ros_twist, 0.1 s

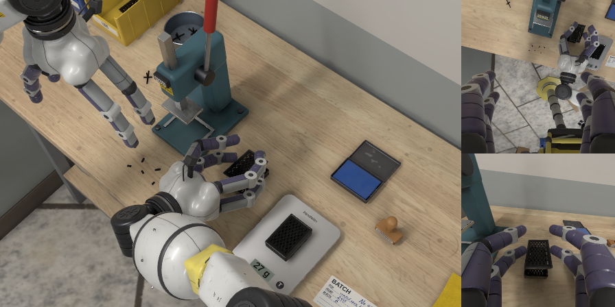R 912 42 999, 92 -23 -32, -21 -97 11, 53, tips 29 -40 234, 29 39 234, -29 43 234, -29 -43 234. L 731 265 1310, 0 0 -100, 0 -100 0, 202, tips 29 117 235, 29 -117 235, -29 -117 235, -29 117 235. Camera 248 -438 2364, 41 32 -85, 50 -86 -9

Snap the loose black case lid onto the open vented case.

right_twist: {linear: {x: 0.001, y: 0.000, z: -0.080}, angular: {x: 0.00, y: 0.00, z: 0.00}}
right_gripper: {position: 0.053}
right_thumb: {thumb_x: 0.000, thumb_y: 0.000, thumb_z: 0.000}
right_index: {index_x: 0.000, index_y: 0.000, index_z: 0.000}
right_middle: {middle_x: 0.000, middle_y: 0.000, middle_z: 0.000}
right_ring: {ring_x: 0.000, ring_y: 0.000, ring_z: 0.000}
left_twist: {linear: {x: 0.000, y: 0.000, z: 0.000}, angular: {x: 0.00, y: 0.00, z: 0.00}}
left_gripper: {position: 0.202}
left_thumb: {thumb_x: 0.000, thumb_y: 0.000, thumb_z: 0.000}
left_index: {index_x: 0.000, index_y: 0.000, index_z: 0.000}
left_middle: {middle_x: 0.000, middle_y: 0.000, middle_z: 0.000}
left_ring: {ring_x: 0.000, ring_y: 0.000, ring_z: 0.000}
